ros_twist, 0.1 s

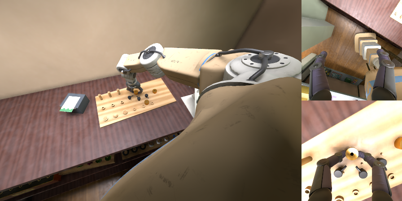R 514 -394 828, 14 -22 -97, -83 -56 0, 25, tips 0 -21 146, 0 21 146. L 355 312 1280, 0 0 -100, 0 -100 0, 126, tips 0 75 146, 0 -74 147. Base. Head -48 53. Camera 67 -55 1468, 40 -44 -80, -74 -67 0

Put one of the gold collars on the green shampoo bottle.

right_twist: {linear: {x: -0.003, y: -0.001, z: 0.088}, angular: {x: 0.00, y: 0.00, z: 0.00}}
right_gripper: {position: 0.011}
right_thumb: {thumb_x: 0.000, thumb_y: 0.000, thumb_z: 0.000}
right_index: {index_x: 0.000, index_y: 0.000, index_z: 0.000}
left_twist: {linear: {x: 0.000, y: 0.000, z: 0.000}, angular: {x: 0.00, y: 0.00, z: 0.00}}
left_gripper: {position: 0.126}
left_thumb: {thumb_x: 0.000, thumb_y: 0.000, thumb_z: 0.000}
left_index: {index_x: 0.000, index_y: 0.000, index_z: 0.000}
cmd_vel: {linear: {x: 0.000, y: 0.000}, angular: {z: 0.00}}
head: {pan: 0.00, tilt: 0.00}
